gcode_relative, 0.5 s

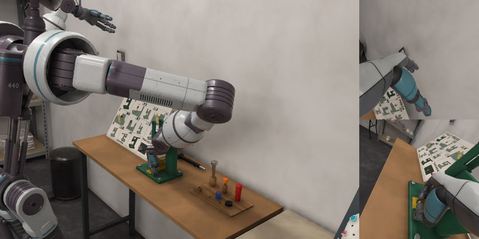R 502 -180 23, 7 3 -100, 62 78 7, 4, tips 24 39 133, 27 73 136, 9 55 82. L 756 337 645, 48 -84 -27, -71 -55 44, 119, tips 21 14 152, 30 -130 154, 6 -130 154. Base. Camera -735 -1159 837, 78 53 -33, 57 -82 5

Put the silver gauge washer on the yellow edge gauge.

T1 G91 G1 X0.0 Y0.0 Z0.0 A0.0 B0.0 C0.0 S6.1
T1 M100 (thumb) -0.2 -4.3 1.0
T1 M100 (index) -0.6 4.6 1.9
T1 M100 (middle) 0.0 0.0 1.4
